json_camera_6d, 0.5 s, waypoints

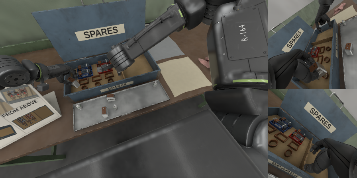R -79 -99 522, -3 46 89, -22 -87 44, 39, tips 13 13 105, 20 65 105, 5 66 106, -8 34 55, -18 33 50. L -292 -42 476, 3 46 89, -45 80 -40, 20, tips 12 -22 104, 20 -54 105, 5 -55 105, -9 -36 47, -18 -36 42. Base. Head -20 58. Camera 539, 0 -53 -85
{"right": {"position": [-0.079, -0.099, 0.522], "rotation": [-0.976, 0.179, -0.125, -0.216, -0.870, 0.443], "gripper": 0.039, "thumb": [0.013, 0.013, 0.105], "index": [0.020, 0.065, 0.105], "middle": [0.005, 0.066, 0.106], "ring": [-0.008, 0.034, 0.055], "little": [-0.018, 0.033, 0.050]}, "left": {"position": [-0.292, -0.042, 0.476], "rotation": [0.892, 0.388, -0.231, -0.450, 0.800, -0.397], "gripper": 0.020, "thumb": [0.012, -0.022, 0.104], "index": [0.020, -0.054, 0.105], "middle": [0.005, -0.055, 0.105], "ring": [-0.009, -0.036, 0.047], "little": [-0.018, -0.036, 0.042]}, "base": [0.000, 0.000, 0.000], "head": [-0.346, 1.013]}

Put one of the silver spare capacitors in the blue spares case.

{"right": {"position": [-0.063, -0.085, 0.509], "rotation": [-0.979, 0.169, -0.112, -0.201, -0.868, 0.454], "gripper": 0.040, "thumb": [0.013, 0.013, 0.105], "index": [0.020, 0.066, 0.105], "middle": [0.005, 0.066, 0.106], "ring": [-0.008, 0.034, 0.055], "little": [-0.018, 0.033, 0.050]}, "left": {"position": [-0.304, -0.069, 0.505], "rotation": [0.997, -0.061, 0.038, 0.071, 0.897, -0.436], "gripper": 0.005, "thumb": [0.014, -0.041, 0.098], "index": [0.019, -0.044, 0.102], "middle": [0.005, -0.046, 0.101], "ring": [-0.009, -0.036, 0.047], "little": [-0.018, -0.035, 0.043]}, "base": [0.000, 0.000, 0.000], "head": [-0.346, 1.013]}
